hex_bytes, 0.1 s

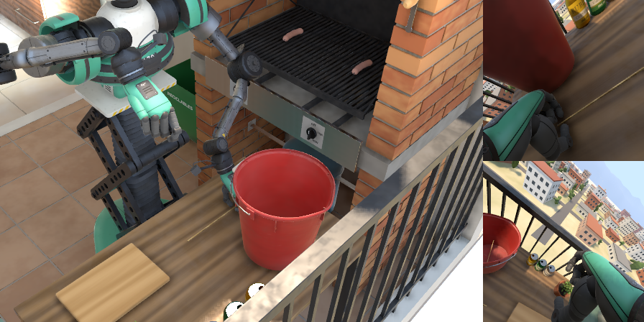R -158 753 929, 0 100 0, 72 0 -70, 34, tips 15 13 110, 16 81 111, 6 43 74, -10 40 66, -22 39 60. L 14 1282 1204, 0 100 -1, -71 0 70, 5, tips 18 -32 106, 18 -62 107, 6 -43 74, -10 -40 66, -22 -39 59. Camera 2017, 2 66 75, 100 -3 0

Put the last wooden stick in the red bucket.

7FF800800800800800A6A800800800800800800800800800800800800800800800801800800800800800F1C800800800800800800800800800800800800800800800
